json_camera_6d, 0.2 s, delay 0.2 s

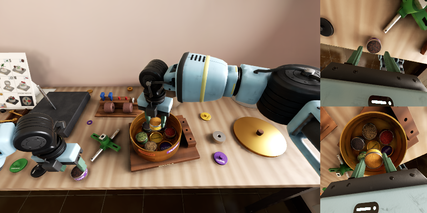R -17 61 531, -1 72 69, 95 22 -23, 48. L -303 212 473, 0 72 69, 100 0 1, 62. Base. Head 0 44. Camera 553, 0 -72 -69
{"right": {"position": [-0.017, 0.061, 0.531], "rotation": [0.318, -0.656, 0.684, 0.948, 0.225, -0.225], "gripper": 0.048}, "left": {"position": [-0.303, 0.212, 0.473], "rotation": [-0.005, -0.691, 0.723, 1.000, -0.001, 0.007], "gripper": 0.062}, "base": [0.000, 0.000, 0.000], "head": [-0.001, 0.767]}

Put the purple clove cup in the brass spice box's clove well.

{"right": {"position": [-0.017, 0.079, 0.550], "rotation": [0.323, -0.657, 0.682, 0.947, 0.225, -0.231], "gripper": 0.039}, "left": {"position": [-0.303, 0.224, 0.486], "rotation": [-0.005, -0.697, 0.717, 1.000, -0.007, 0.001], "gripper": 0.062}, "base": [0.000, 0.000, 0.000], "head": [0.000, 0.767]}
